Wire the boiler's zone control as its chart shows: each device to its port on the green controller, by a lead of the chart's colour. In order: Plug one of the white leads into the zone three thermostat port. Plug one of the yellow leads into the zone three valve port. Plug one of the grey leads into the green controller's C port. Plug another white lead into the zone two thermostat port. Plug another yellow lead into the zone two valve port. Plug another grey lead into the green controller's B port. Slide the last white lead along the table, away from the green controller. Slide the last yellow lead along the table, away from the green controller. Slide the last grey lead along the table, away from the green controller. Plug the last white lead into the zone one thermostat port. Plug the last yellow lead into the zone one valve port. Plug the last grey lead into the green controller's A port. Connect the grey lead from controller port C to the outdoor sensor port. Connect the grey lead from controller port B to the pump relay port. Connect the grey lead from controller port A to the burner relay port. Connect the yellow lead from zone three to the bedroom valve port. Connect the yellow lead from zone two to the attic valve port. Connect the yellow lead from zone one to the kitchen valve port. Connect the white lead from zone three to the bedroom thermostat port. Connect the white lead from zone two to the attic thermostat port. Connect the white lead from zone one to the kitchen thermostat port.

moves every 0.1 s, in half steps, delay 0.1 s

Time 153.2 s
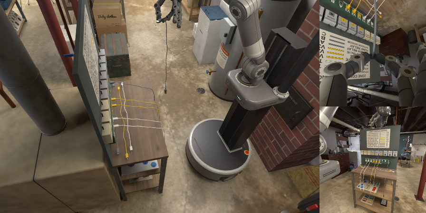C551 R510628506463570439582494443009t500482676i530595677m500515678r470594677e599595474

R489548499498512501500
R485574498500518500500e475518449
R483592498500520500500m500483493e465528439
R481598499500522500500e463534440
R477602500502522499500t500513495i500500499m500480491e460540445
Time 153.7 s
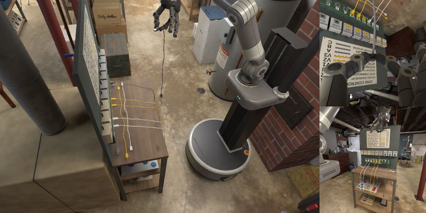C551 R507643506456570443575493434009t500482676i530595677m500515678r470594677e593599464

R475602499502520499500t500515494m500477489r500500499e457546450
R470600498502518499500t500517493m500474487e457548456
R466600497502516499500t500519492m500470485e457550464
R465600495500516500500t500521490m500467482r500501500e456552469
R464598496500516500500e459556470
